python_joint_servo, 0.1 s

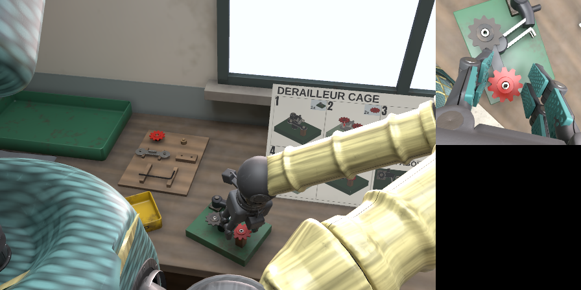R joints 119 52 36 139 -127 -46 -110, 545 -185 88, 33 18 -93, 48 -88 0, 51. Torso joints 663. Camera -182 -251 897, 77 12 -62, 15 -99 -1
arm.servo_j([2.080, 0.904, 0.627, 2.431, -2.211, -0.811, -1.927])
arm.gripper.move(0.051)
torso.move(0.663)

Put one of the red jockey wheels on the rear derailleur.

arm.gripper.move(0.062)
